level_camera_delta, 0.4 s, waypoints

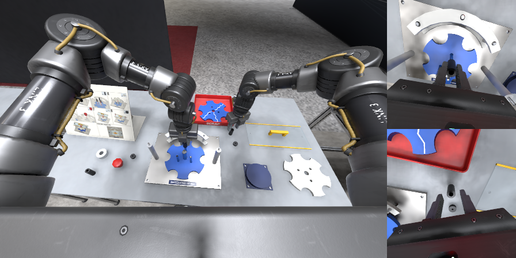R 223 588 431, 0 100 0, 94 0 35, 40. L -39 517 295, -1 100 0, 100 1 -8, 21. Base. Head 0 54. Camera 639, 0 81 58, 100 0 0

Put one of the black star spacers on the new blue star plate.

R499510500500500500500 L500510500500500500480 B500500500
